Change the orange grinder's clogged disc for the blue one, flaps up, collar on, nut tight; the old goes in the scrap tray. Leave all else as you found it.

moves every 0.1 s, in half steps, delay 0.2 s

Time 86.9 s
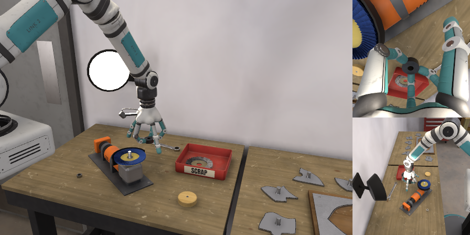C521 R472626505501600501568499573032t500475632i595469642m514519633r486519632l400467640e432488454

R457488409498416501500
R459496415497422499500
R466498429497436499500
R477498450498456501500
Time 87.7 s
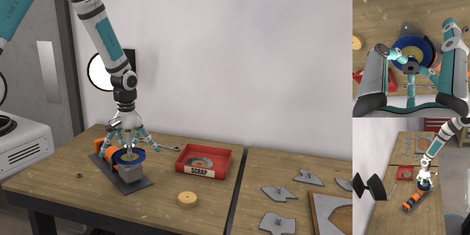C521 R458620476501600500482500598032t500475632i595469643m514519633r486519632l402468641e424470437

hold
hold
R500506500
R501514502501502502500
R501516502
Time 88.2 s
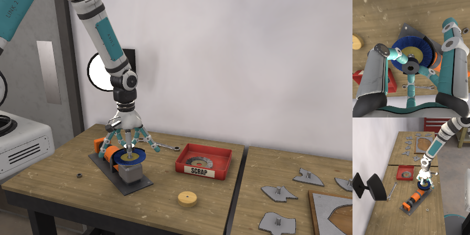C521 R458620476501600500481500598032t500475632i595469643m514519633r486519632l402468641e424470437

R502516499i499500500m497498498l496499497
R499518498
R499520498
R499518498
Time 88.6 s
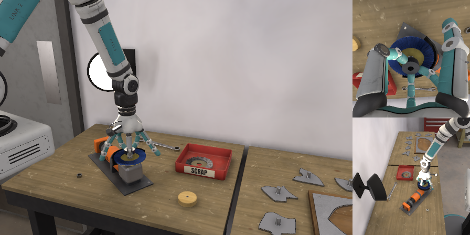C521 R458625476500600500482500598032t500475632i594470643m514519633r486519632l402468641e426472439

R501514497
hold
R499500498
hold
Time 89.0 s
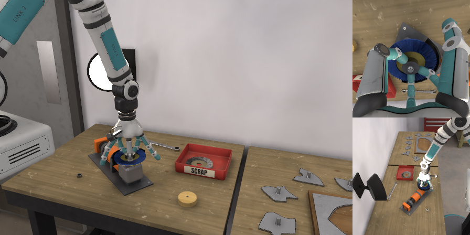C521 R458628476500600500482500598032t500475632i593470643m513518632r486518632l402468641e428475441

hold
Rt500502499m499499499r502499499l497499498
Rt500501500r501500500l499500499
Rt500499500m500501500r500501500l499500500
Rm500501500
Rt500499500m501501500r499501500l499500499
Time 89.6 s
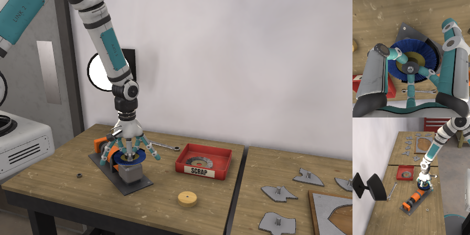C521 R458628476500600500482500598032t500475632i593469643m513519632r486518632l401468641e428475441

Rt500499500m501501500r499501500
Rt500496500i501500499m503504500r497504500l499499499
Rt500495500m503504500r497504500
Rm503504501r497504501
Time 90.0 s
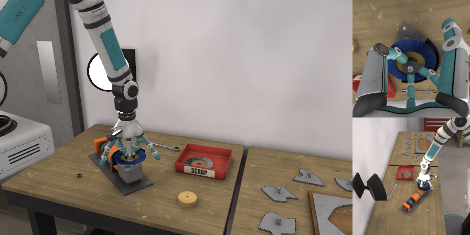C521 R458628476500600500482500598034t500473632i593469643m514519632r485519632l402469641e428475442

Rt500497500m502504501r498504501
Rt500498501i519494487m502503501l490497492
Rm501501501r500501501l486496489
Rt500502500i512496492m499499500r502499500l490497492
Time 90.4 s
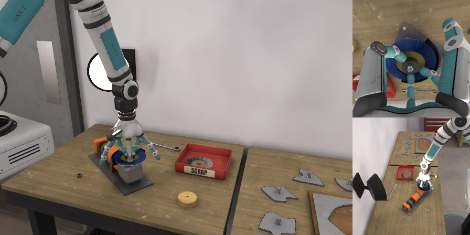C521 R458628476500600500482500598042t500470632i594469642m516522631r483522631l401468640e428475441

Rt500505499i499500501m498497499r503496499l501500501
Rt500506498i494502505m497496498r504495498l506502505
R501498497i494502505m498498499r502498499l506502505
R501478497t500497502i505498496m503504502r497504502l494498495
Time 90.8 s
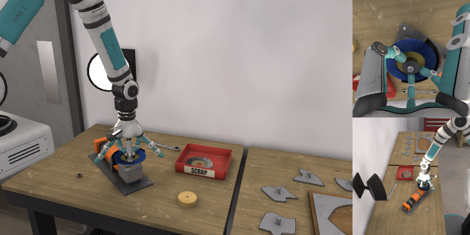C521 R458628476500600500482500598039t500471631i610464632m515521631r485522631l390464632e428475442

R497458499500496500500t500498502m502502502r498502502
R475452502500474500500t500504499i504499497m498497499r502496499l496499496
R451460506500450500500t500512493i496502504m493490494r507490494l502501501
R434476509500430500500t500501501i501500499m500500501r500500501l498499498
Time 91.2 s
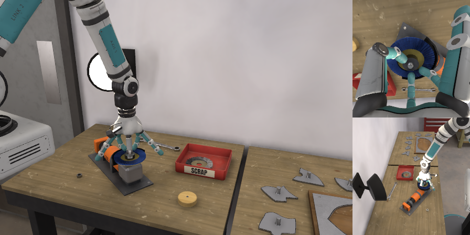C521 R458624476500600500481500598039t500472632i610464632m516522632r484522632l390464632e426472439

R423490510500418500500t500498502m501502502r499502502
R418498513500412500500t500496504m503503504r498504504
R418498513500412500500i504499496m501501502
R418498510500412500500i503499498l497499497
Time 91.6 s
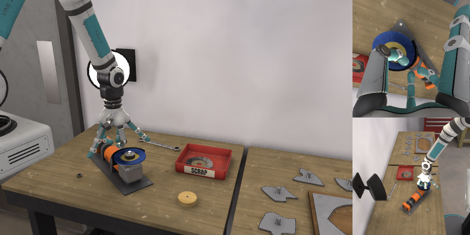C521 R444619478500600500436500577030t500477631i609465632m513518631r487518631l391464633e416467437

R418500510501412502500
R418504510499412503500i503499497
R418512510499414503500i502499498
R426544510501420502500
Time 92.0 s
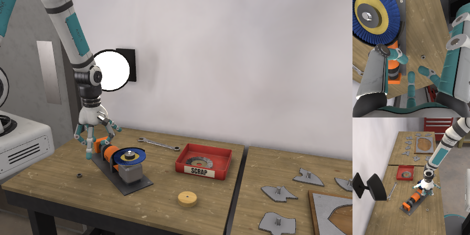C521 R426619482501600500402501518033t500476632i611464631m514520633r486520633l389464631e407465439

R436578508501430502500
R460600505501456502500
R484604501501480502500
R496582498
